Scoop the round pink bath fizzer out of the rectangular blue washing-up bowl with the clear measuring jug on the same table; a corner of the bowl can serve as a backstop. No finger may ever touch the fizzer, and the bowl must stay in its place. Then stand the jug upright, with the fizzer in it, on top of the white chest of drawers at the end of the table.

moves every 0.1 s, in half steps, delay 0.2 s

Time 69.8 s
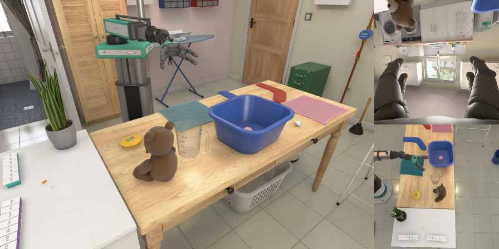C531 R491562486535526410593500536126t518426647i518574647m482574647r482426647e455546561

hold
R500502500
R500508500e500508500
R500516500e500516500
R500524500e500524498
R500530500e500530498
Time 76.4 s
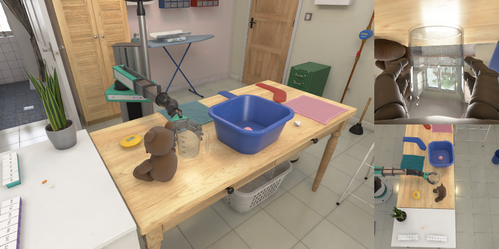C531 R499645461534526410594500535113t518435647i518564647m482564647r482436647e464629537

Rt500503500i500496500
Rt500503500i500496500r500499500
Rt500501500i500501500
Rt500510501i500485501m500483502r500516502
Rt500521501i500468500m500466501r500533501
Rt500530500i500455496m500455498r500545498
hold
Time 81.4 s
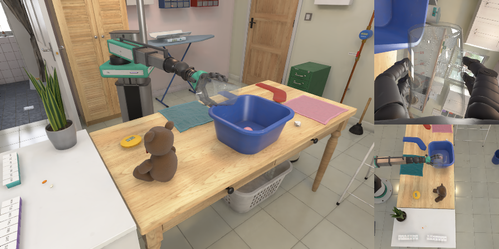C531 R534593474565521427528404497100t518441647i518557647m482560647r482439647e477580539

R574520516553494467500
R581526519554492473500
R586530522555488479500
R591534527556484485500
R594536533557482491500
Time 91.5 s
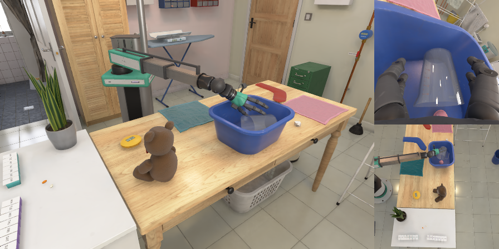C531 R588632505583556496531450419126t519429647i518570647m482573646r482427646e519598524

hold
Rt500504500i500497500m500497500r500503500
R501508496497502505500t500505502i500493502m500492502r500506502
R502516491494506509500t500502500i500498500m500498500r500502500
R506524487491510514500t500504501i500494502m500493502r500508502
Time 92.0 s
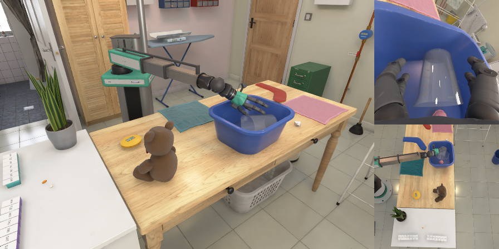C531 R588632505582556495531449420123t519431647i518569647m482569647r482431647e519598525

R507530484488514521500t500499499i500501499m500502499r500499499
R509532484486516523500t500503501i500495501m500494501r500505501
R509528486486516523500t500498499i500503498m500503498r500496498
R508524486488516521500i500503499m500503499r500497499
R508522488488516521500
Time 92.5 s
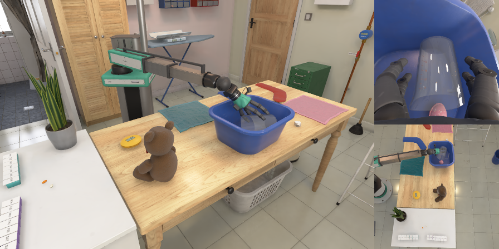C531 R589640500570568480531446422114t519434647i518564648m482564648r482436648e526598529

R508520490486518521500
R506518491486518523500
R507514495488516523500
R506508497488516521500
R504506499489514516500
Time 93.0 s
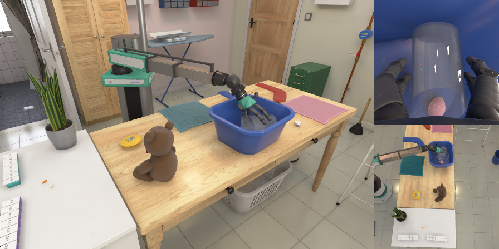C531 R591646497550577461530442424120t519432646i518568647m482568647r482433647e538598535

R504504499492510512500
R502502500495506507500
hold
hold
hold
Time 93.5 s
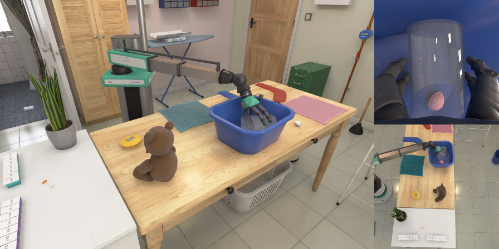C531 R591647496537579451529440425120t519432646i518568647m482568647r482433647e548598541

Rt500507500i500496500m500495500r500505500
hold
Ri500496500m500495500
Ri500496500m500495500r500504500
Ri500496500m500501500r500504500
Rt500501500i500496500m500501500r500499500
Rt500503500i500496499r500499500
Rt500503500i500501500
Rt500504501i500494501m500492502r500508501
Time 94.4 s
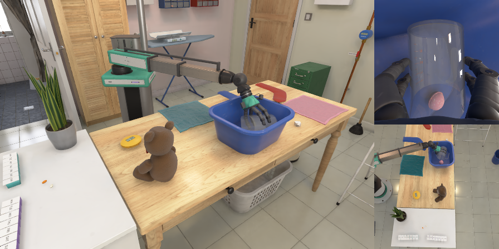C531 R591647496537579451529440425105t518439646i518560647m482564646r482438647e548598541

Rt500515502i500476502m500475503r500525502
Rt500526501i500459498m500459500r500540499
Rt500529500i500455496m500454498r500544497
Rr500544497
Rt500529499m500456498
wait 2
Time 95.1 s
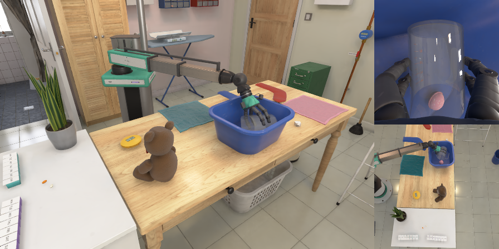C531 R591647496537579451529440425100t519442647i518558647m482561647r482441647e548598541

R498498500500494500500
R496498501500486498500
R492494502499478496500
R490494502497472494500
R489492504497470494500
R487492507499472494500
R489490508499478494500
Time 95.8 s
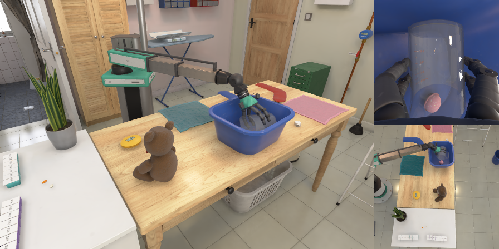C531 R590646497546577457539439432100t519442647i518558647m482561647r482441647e542598538

R491492506499484496500
R496496503500492498500
hold
R500500500
hold
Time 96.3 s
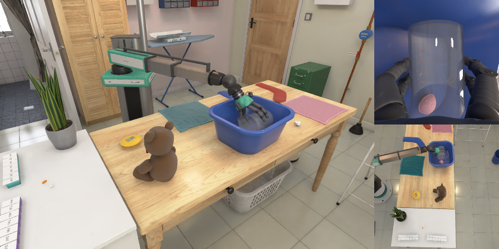C531 R588644499557575466548436440100t519442647i518558647m482561647r482441647e534598536

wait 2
R500502500
R500504500
R500506500
R500506500
R500508500e498510500
R500508500e500510500
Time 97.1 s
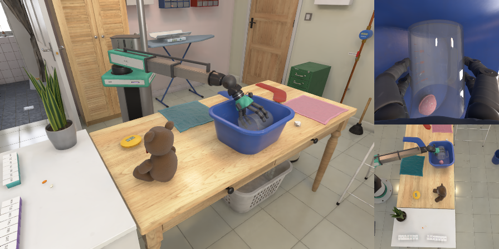C531 R588645499556575465548436440100t519442647i518558647m482561647r482441647e534598536

R500510500e500512500
R500508500e500510500
R500498500e500498500
hold
hold
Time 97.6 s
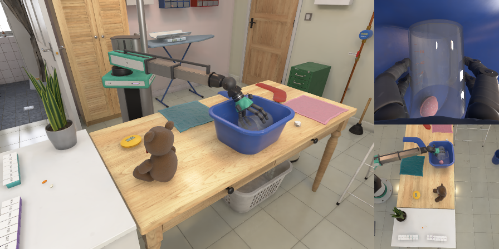C531 R588647499557575465548436441100t518442647i518558647m482562647r482441647e534601536

hold
hold
R498498502
R492496502500502498500
R477496488
R460498471
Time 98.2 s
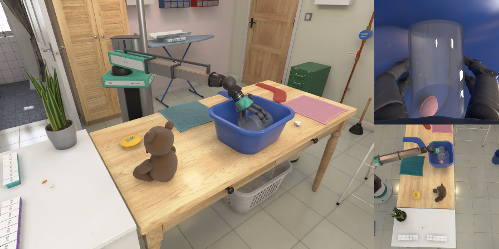C531 R588646499557575465548436440100t518442647i518558647m482561647r482441647e534600536

R438500453
R421500440
R414498433
R421498438
R452500462
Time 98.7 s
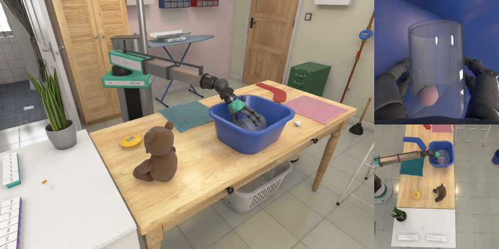C531 R575646489557574465547436440100t519442647i518558647m482561647r482441647e521600528

R484500489
hold
hold
hold
R500498500
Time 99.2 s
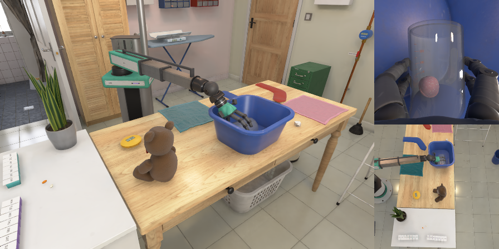C531 R563646481557574465547435440100t519442647i518558647m482561647r482441647e511600520

hold
R502498502494500503500
R505496507485498507500
R508492509480498510500
R506486509473498509500
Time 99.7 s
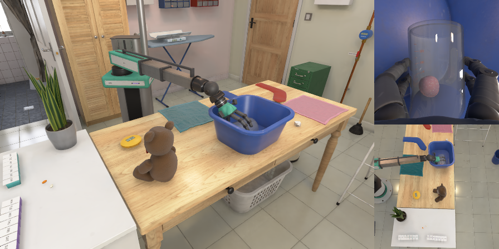C531 R564646480556574464548435441100t519442647i518558647m482561647r482441647e512600521

R505484507471498510500
R506482509471498510500
R505482507472496512500
R503484506472496514500
R503488506478496512500
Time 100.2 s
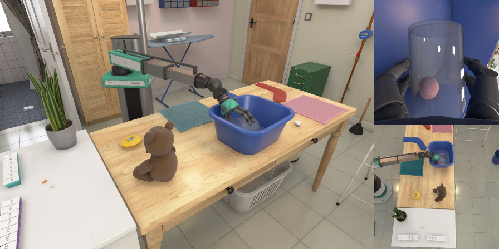C531 R566642482551569448555428459100t519442647i518558647m482561647r482441647e516600531

hold
R500496500
hold
hold
R498496500
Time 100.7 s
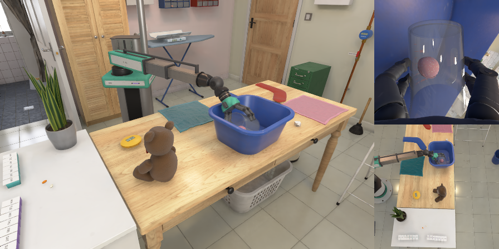C531 R566640483547564439562427471100t519442647i518558647m482561647r482441647e519600537

R498486500e498486500
R500470500e498472500
R500456500e498462502
R498446500e497456505
R498442502e495456505
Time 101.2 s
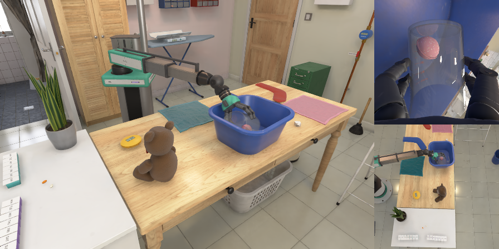C531 R566636483547564439562427471100t519442647i518558647m482561647r482441647e519597537

R500444502e497458505
R500448500e498458502
R500450500e498458500
R500448500t500528499i500455496m500457498r500544497e498458500
R500450500e498458500
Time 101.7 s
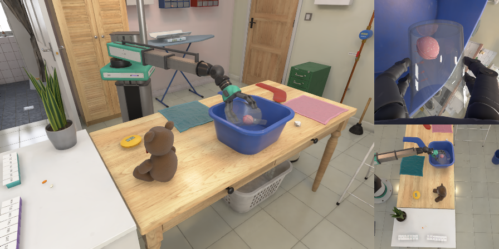C531 R566623483548563438561426472100t519442647i518558647m482561647r482441647e518584537

R498452500e498458500
R498458500e500458498
R500470500e502468498
hold
hold
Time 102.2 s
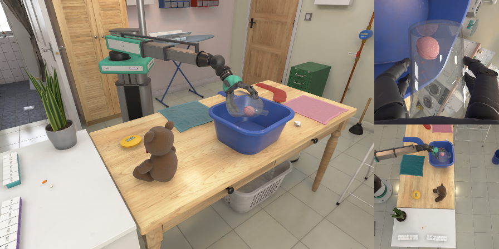C531 R566611483547564439562427472100t519442647i518558647m482561647r482441647e518572537

hold
hold
R498498498500500498500
R494488481495498495500
R488478458489498494500
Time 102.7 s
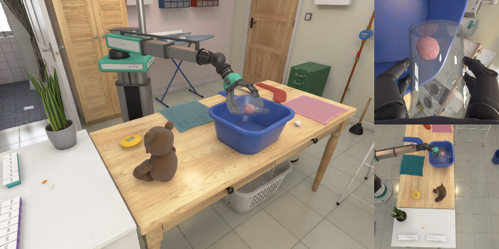C531 R566609483547564439562427471100t519442647i518558647m482561647r482441647e519570537

R476466431480496492500
R467454415473494489500
R458450408471496489500
R454450409472496491500
R448452412473498495500
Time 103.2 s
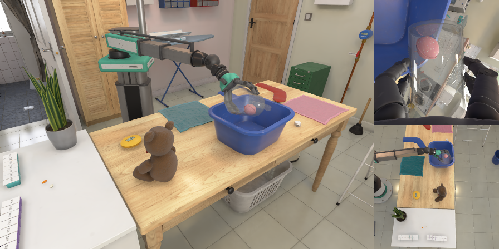C531 R560601466553550432558419486100t519442647i518558647m482561647r482441647e512570527

R442454413471500497500
R439456418473502497500
R433458419473502499500
R428460422474502503500
R426462425474504505500
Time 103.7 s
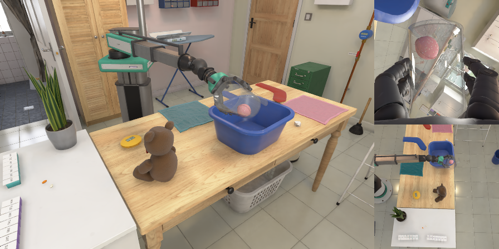C531 R545588441555529422555417508100t519442647i518558647m482561647r482441647e497570511

R422464425474506505500
R419468428477506507500
R415472429480506510500
R413476431480508512500
R410478434480508512500
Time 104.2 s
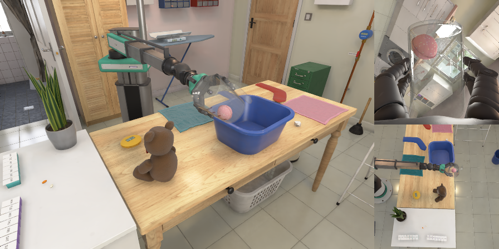C531 R523578420551513415561424524100t519442647i518558647m482561647r482441647e481570495

R408480436482510514500
R404486437485510515500
R405490439487510517500
R401492442487510519500
R400496444490510520500
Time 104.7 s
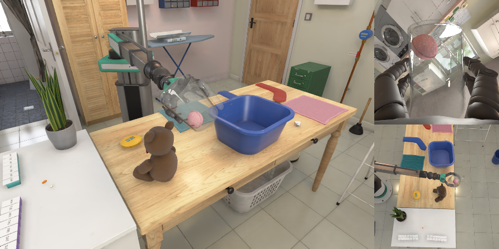C531 R498573402542506409573439530100t519442647i518558647m482561647r482441647e463570482

R400500446492510520500
R398502446494510522500
R396506449496510523500
R397510453499508525500
R396514455501508524500
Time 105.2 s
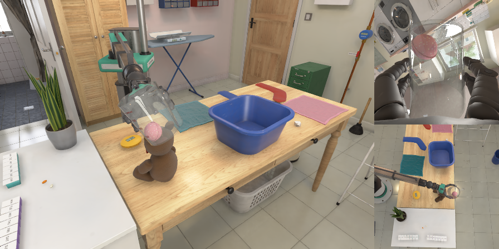C531 R470573387532506405587457526100t519442647i518558647m482561647r482441647e445570470

R394518457503508526500
R395522461503508526500
R397524465505508527500
R396528467509506527500
R399528471511506526500
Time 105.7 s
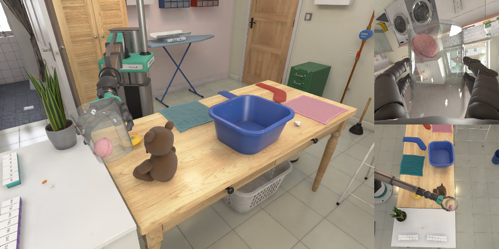C531 R441579375522514403596480519100t519442647i518558647m482561647r482441647e424570459

R419524479510504522500
R443518489509502517500
R471510496
hold
hold
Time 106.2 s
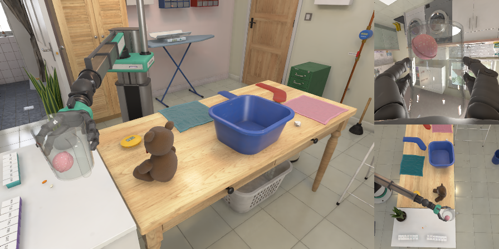C531 R419586369515526405599499515100t519442647i518558647m482561647r482441647e407570453

hold
R500498500
hold
R500502502
R500510502e502512502
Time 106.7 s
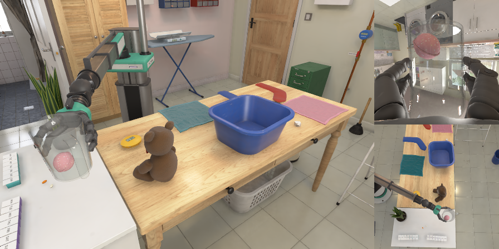C531 R419586369515526405599498515100t519442647i518558647m482561647r482441647e406570452

R500520500500500502500e502522500
R500532500e502532500
R500542500e500540500
R500550502e500544500
R500552500e500544500
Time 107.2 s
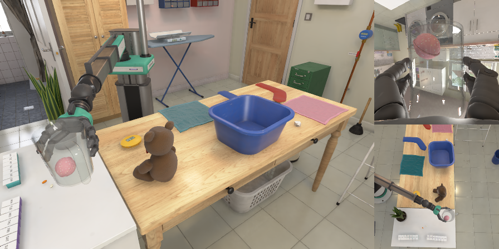C531 R419592369514527405599499515100t519442647i518558647m482561647r482441647e406574452

R500550500e500542500
R500548500e500542500
R498546502e500542502
R498544502e500542502
R500548500e500542500
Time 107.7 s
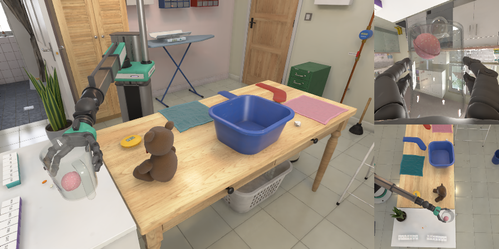C531 R419605369514528405599499515100t519442647i518558647m482561647r482441647e407587452

R500546500e502542500
R500548500e500542500
R500544502e500542502
R500548502e500542500
R500546502t500527499i500454496m500458498r500545497e500542500
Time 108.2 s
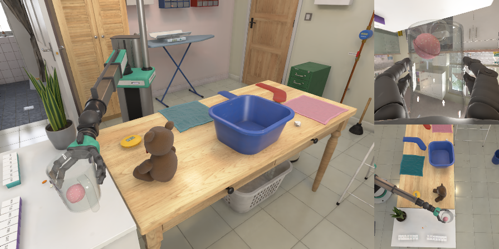C531 R419618369514528405599499515100t519442647i518558647m482561647r482441647e406599452

R500546500e500542500
R500544500e500542500
R500540500e500542502
R500530500e500540502
R500518502e500524502
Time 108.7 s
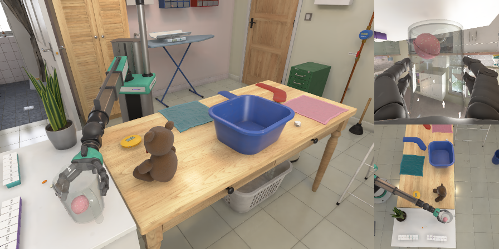C531 R419630369514527405599499515100t519442647i518558647m482561647r482441647e406612452

Re500510502
hold
R498498500
hold
R500500500
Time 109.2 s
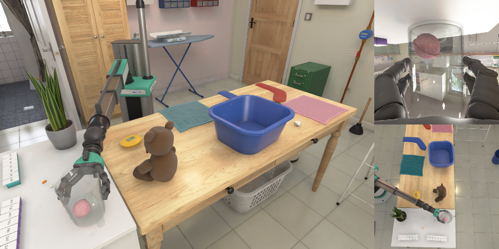C531 R419634369514526405599499515100t519442647i518558647m482561647r482441647e407617452

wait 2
R500500500
R500502500e500508502
R500506502e500510502
R500506502e500512502
R500506500e500508500
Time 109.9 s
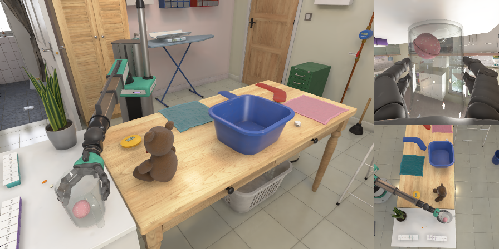C531 R419634369514526405599499515100t519442647i518558647m482561647r482441647e406618452

R498506500e500510500
R498508500e500510500
R500508500e500510500
R500508500e502512500
R500500500500500500500
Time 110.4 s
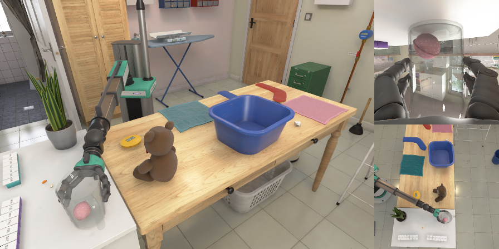C531 R419636369514526405599499515100t519442647i518558647m482561647r482441647e406620452

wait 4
Rt500523500i500460498m500465500r500539499
Rt500510501i500483502m500485502r500516502
Rt500499500i500501500m500501500r500499500
Rt500498500i500502500m500502500r500498500
Rt500497500i500503500m500503500r500497500
Rt500497500i500503500m500503500r500497500
Rt500489500i500510500m500509500r500490500
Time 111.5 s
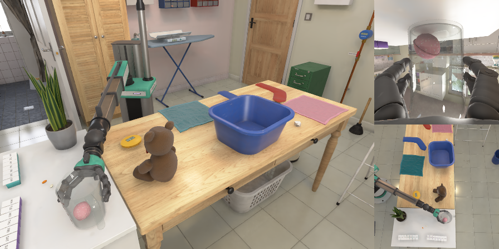C531 R419636369514526404599499515106t519439647i518561647m482564647r482437647e406620452

Ri500512500r500490500
Rm500506500
Rt500496500
hold
hold
hold
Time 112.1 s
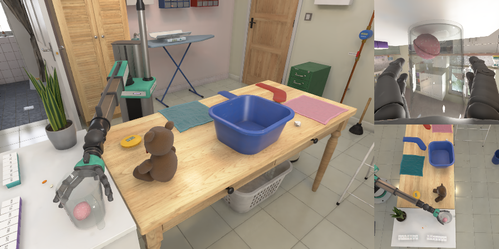C531 R419636369514526404599499515126t519427647i518574647m482574647r482426647e406620452

R498500511
R495500527
R493500548
R492500563
R491500569
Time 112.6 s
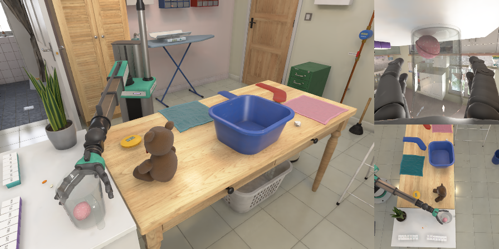C531 R418636373514526404599499515126t519426647i518574647m482574647r482426647e406620455

R489500569
R491502559
R494502542
R498502523
R499500506
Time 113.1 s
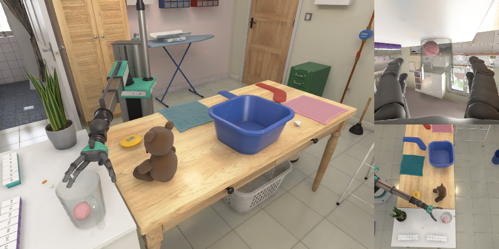C531 R415636390514526405599499515126t519426647i518574647m482574647r482426647e403620473

hold
hold
hold
hold
hold
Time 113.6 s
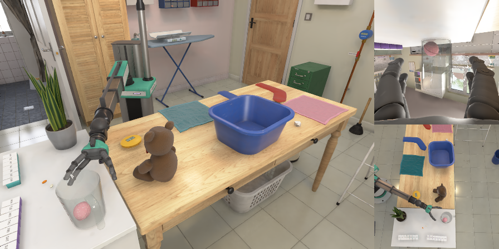C531 R415636392514526405599499515126t519426647i518574647m482574647r482426647e403620476

hold
hold
hold
hold
hold
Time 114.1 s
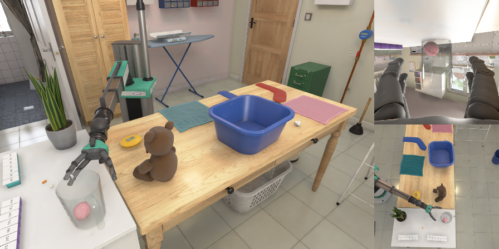C531 R415636392514526405599499515126t519426647i518574647m482574647r482426647e403620476

done
